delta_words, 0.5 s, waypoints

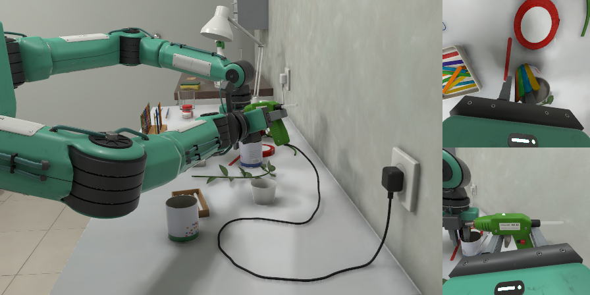R 116 257 1041, 69 3 72, 68 -37 -64, 55. L 44 382 1211, 1 100 0, 91 -1 -41, 20. Base. Camera 438, -1 30 95, 100 4 0

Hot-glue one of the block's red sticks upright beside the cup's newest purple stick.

R right 0 tipaway 0 L left 8 up 92 away 3 tipaway 1 ccw 3 B500500500
